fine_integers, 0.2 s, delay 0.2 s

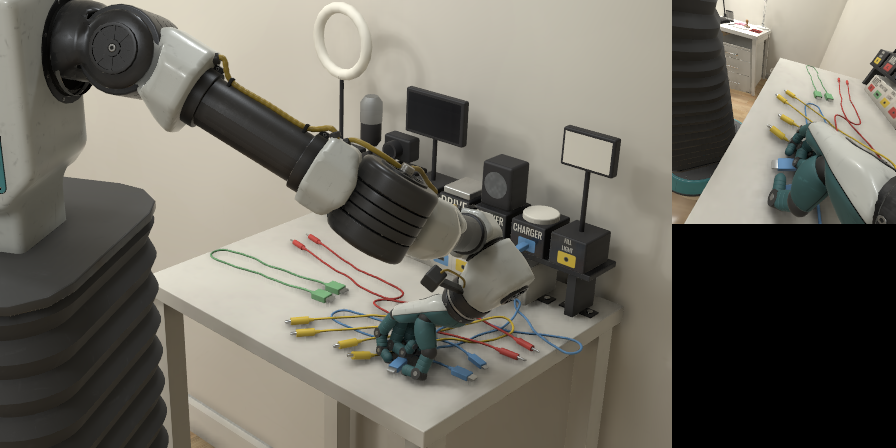R 218 -458 -5, -31 24 -92, 63 78 0, 16, tips 18 25 106, 18 69 107, 6 43 74, -10 40 66, -21 39 60. Base. Camera -1067 -713 809, 88 24 -41, 26 -96 1
21831,-45806,-451,-9223,-25973,-1837,1642,1841,2461,10579,1750,6894,10695,624,4313,7400,-978,4032,6608,-2141,3931,5985,0,0,0

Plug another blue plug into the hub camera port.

21852,-45875,-593,-9217,-25976,-1826,1060,1740,2863,10684,1750,6493,10795,624,4314,7410,-980,4036,6597,-2121,3931,5988,0,-12,2
